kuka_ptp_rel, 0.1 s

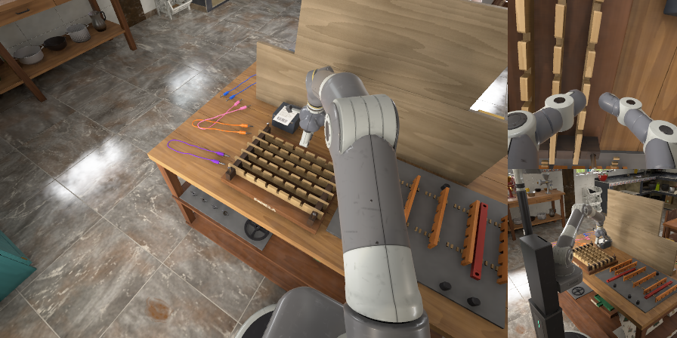R joints -33 57 -10 64 -10 64 5, 708 332 139, 9 1 -100, 100 3 10, 13, tips 0 -19 175, 30 112 167, 0 17 178, -30 112 167. Torso joints 832. Base. Camera 4 192 872, 52 29 -81, 48 -88 0

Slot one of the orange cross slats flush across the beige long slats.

PTP_REL {A1 1.91, A2 -1.32, A3 1.45, A4 2.31, A5 0.08, A6 -1.81, A7 -4.46}
GRIP(14.8)
SET_ring({ring_x 0.0, ring_y 2.4, ring_z -2.0})
